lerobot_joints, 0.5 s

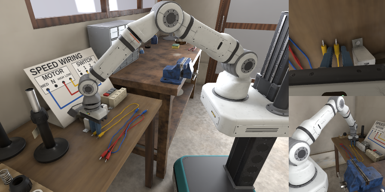R joints -14 57 77 0 46 -44, 693 159 14, 1 0 -100, 85 -52 1, 21. Torso joints 505. Camera 479 738 514, 0 -87 -49, -100 0 0
{"j1.pos": -14.1, "j2.pos": 56.6, "j3.pos": 76.8, "j4.pos": 0.1, "j5.pos": 45.9, "j6.pos": -44.5, "grip.pos": 19, "t1.pos": 505.0}

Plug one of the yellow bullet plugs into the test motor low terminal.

{"j1.pos": -14.0, "j2.pos": 56.9, "j3.pos": 76.7, "j4.pos": 0.1, "j5.pos": 45.8, "j6.pos": -44.5, "grip.pos": 0, "t1.pos": 504.9}
